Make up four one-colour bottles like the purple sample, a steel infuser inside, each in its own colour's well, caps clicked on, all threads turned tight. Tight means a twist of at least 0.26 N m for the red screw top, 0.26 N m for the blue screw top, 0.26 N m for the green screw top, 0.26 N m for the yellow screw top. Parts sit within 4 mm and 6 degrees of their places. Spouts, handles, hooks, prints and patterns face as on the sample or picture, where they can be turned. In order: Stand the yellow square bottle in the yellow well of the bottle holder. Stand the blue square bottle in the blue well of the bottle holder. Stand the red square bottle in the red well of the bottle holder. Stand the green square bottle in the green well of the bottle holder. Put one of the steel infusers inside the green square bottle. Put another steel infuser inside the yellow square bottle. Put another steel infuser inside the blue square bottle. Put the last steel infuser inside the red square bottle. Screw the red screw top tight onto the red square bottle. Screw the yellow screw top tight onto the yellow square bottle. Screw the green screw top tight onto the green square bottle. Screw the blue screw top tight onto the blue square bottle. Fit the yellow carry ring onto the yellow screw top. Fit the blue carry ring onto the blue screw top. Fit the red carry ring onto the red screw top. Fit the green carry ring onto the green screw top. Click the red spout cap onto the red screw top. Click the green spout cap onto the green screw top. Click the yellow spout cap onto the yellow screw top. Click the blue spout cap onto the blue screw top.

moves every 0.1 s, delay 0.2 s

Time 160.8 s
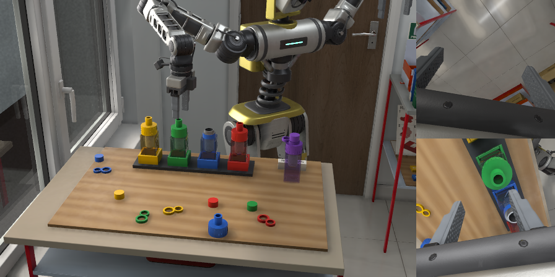C525 R477660644497600501535500594062e451589705 L657600723500600500587500549110e654567791

R513514450499463507500
R513515449498463506500
R514515448497462506500
R514514448495462506500
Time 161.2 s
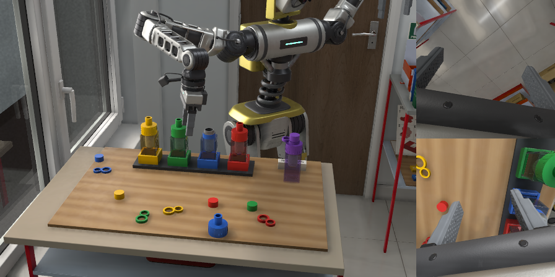C525 R483665620487599497474499597067e451603682 L657600723500600500587500549110e654567791

R514514448495463505500e522571467
R515514448495463504500e526551472
R517513447493463504500e526533476
R517513448493463504500
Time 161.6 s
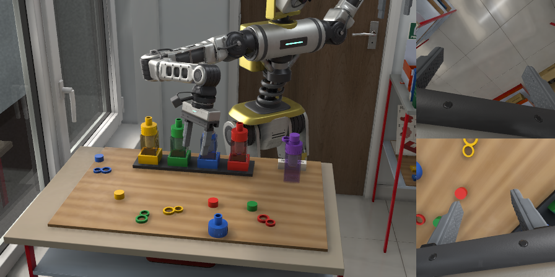C525 R489671599485598484427500569067e457631665 L657600723500600500587500549110e654567791

R517513448493462503500
R518513448492462501500
R518513448492463500500
R517515451492465500500
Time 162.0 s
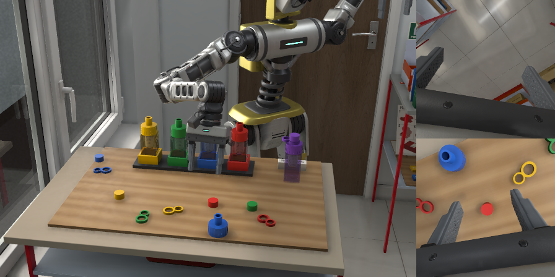C525 R496676580492595471404500527067e469643656 L657600723500600500587500549110e654567791

R515518457493469499500
R510520472495479499500
R505519487496490500500
R501511495
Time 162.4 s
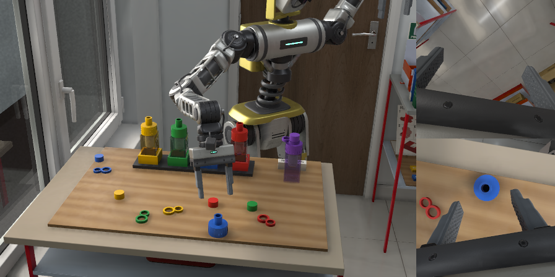C525 R505684557513592463405501469067e483646647 L657600723500600500587500549110e654567791

hold
hold
R500499500500500500500
R499500500
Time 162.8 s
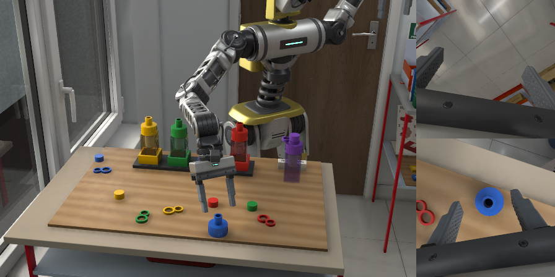C525 R506689554516591461408500461067e486647646 L657600723500600500587500549110e654567791

R499502500
R499510500
R500519500
R500527500
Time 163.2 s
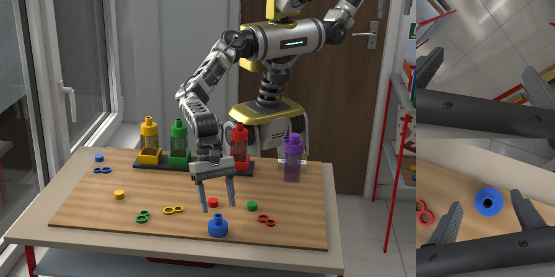C525 R506690554516591461408500461067e486647646 L657600723500600500587500549110e654567791

R500530500
R500526500
R499519500
R500509500
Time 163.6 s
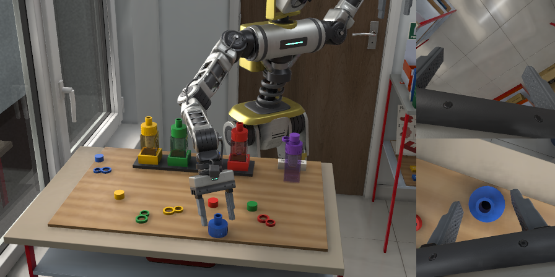C525 R506701554516591461408500461067e487650646 L657600723500600500587500549110e654567791

hold
R500500500
R500500500500500500477
hold
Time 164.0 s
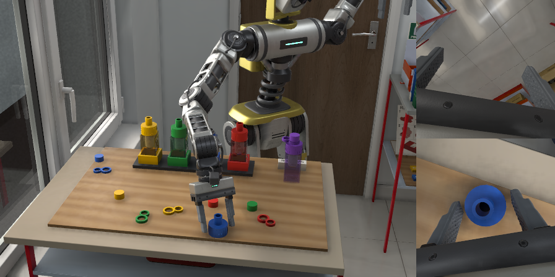C525 R506705554516591461408500461067e489652647 L657600723500600500587500549110e654567791

hold
hold
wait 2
R500486501500499500500
R500472504500497500500
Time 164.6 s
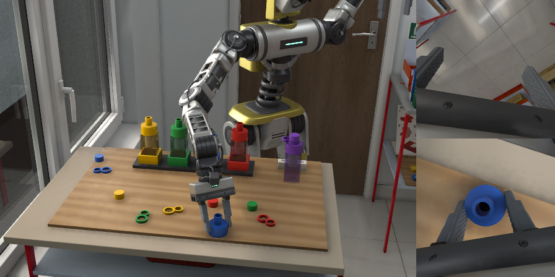C525 R506705554516591461408500461050e489652647 L657600723500600500587500549110e654567791

R499464516500488500500
R500463530500478500500
R500470544500469500500
R500478552501463499500e462490527
